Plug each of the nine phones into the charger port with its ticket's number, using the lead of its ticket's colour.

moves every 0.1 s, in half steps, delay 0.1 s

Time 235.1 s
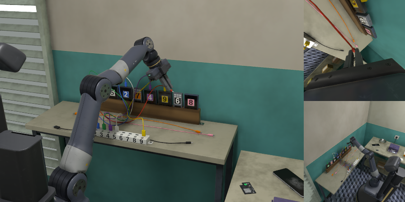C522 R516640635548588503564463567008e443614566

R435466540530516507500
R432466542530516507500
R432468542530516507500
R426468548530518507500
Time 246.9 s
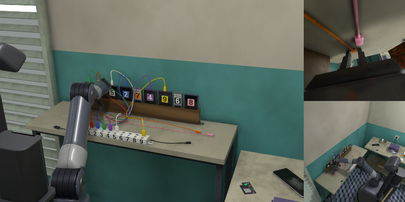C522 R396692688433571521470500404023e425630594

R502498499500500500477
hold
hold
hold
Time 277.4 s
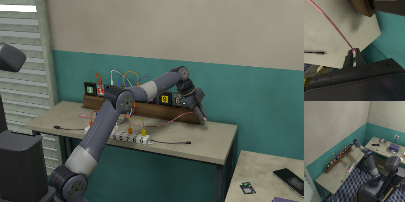C522 R555672622547588493568469567010e465627570

R489480516526520512500
R489480516525520510500
R489480516525522510500
R489480516525520510500
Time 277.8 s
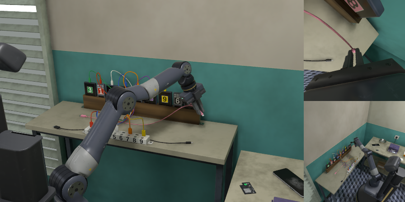C522 R553667627538592506581463546010e467628570

R488480519528520511500
R487478517526520512500
R489480516526520512500
R490482518526520512500
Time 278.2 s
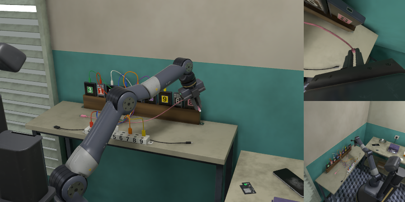C522 R550663631532593519590464525010e467628568

R491480520526520512500
R489480521526518512500
R489478521526518512500
R489478521526518512500
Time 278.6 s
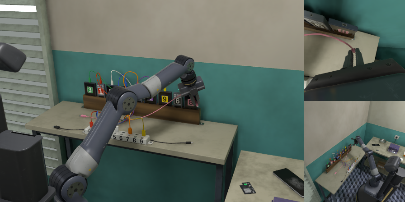C522 R548659636527590533595469505010e467626566

R491478520526518512500
R489478521527518514500
R490478522527518514500
R490476525526518512500
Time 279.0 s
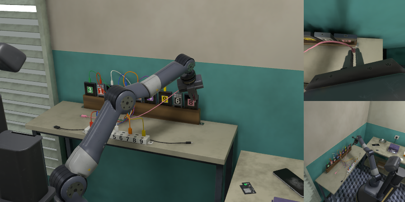C522 R546655641524585547597480486010e466624564

R490476525528516511500
R491478527528516511500
R493480527525518510500
R495484531522516510500
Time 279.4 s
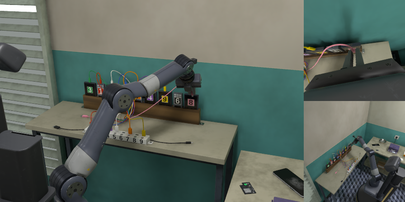C522 R545650647524576560595493470010e463622562

R498492527516512507500
R501500521508508502500
R502500511504504500500
hold
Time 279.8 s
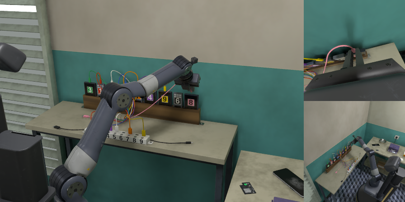C522 R544649652526571565593500462010e463622563

hold
hold
R498504497
R498510497
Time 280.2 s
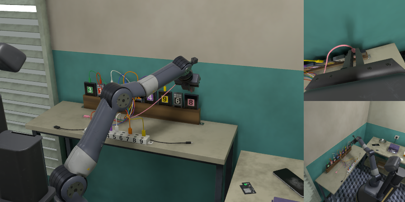C522 R545650652527570566593500462010e463622563

R498510497
R499508498
R499506498
R499508498
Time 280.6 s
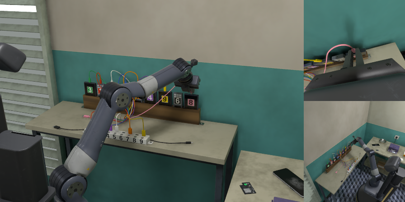C522 R544651652527570566593500462010e462621562

hold
hold
hold
R500516500497500502500
R501526502495500503500
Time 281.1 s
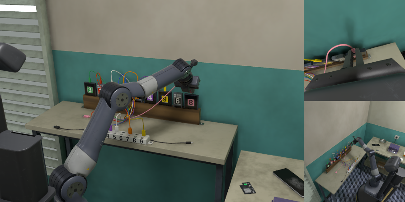C522 R544651652527570566593500462010e462621562

R501534502493500504500
R501542502
R501546502494500506500
R502554503491500508500
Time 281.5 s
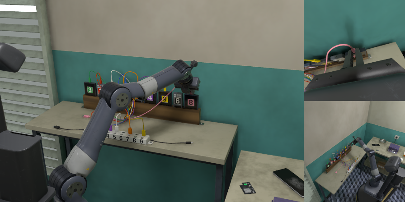C522 R545653652527569567592500462010e462621562

R502556503
R502550503
R501530502491498505500
R499512498494498501500
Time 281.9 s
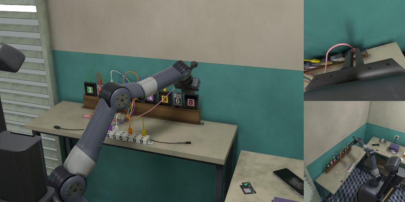C522 R545653652527569567592501462010e462621562

R499500498496500500500
R499494498
R497492499
hold
